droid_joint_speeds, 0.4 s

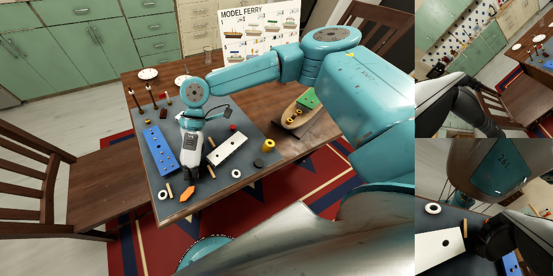R joints 106 34 -104 109 122 -65 -79, 387 -80 23, 1 0 -100, -79 61 0, 19, tips 16 31 124, 24 66 125, 6 65 125. L joints 142 73 -64 107 97 -114 36, 417 380 400, 0 0 -100, -100 0 0, 96, tips 15 12 123, 21 -106 124, 4 -106 125. Torso joints 158. Base. Head -26 54. Camera 203 -32 438, 52 -25 -81, -43 -90 0

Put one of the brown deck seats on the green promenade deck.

[0.14, 0.05, 0.02, 0.06, 0.11, -0.05, 0.04, 0.95, 0.001, -0.002, 0.003, 0.000, 0.000, 0.000, 0.000, 0.000, 0.000, 0.01, -0.01, 0.00, -0.01, 0.00, -0.01, 0.00, 0.00, 0.000, 0.000, 0.000, 0.000, 0.000, 0.000, 0.000, 0.000, 0.000, -0.003, 0.000, 0.000, 0.000, 0.00, 0.00]
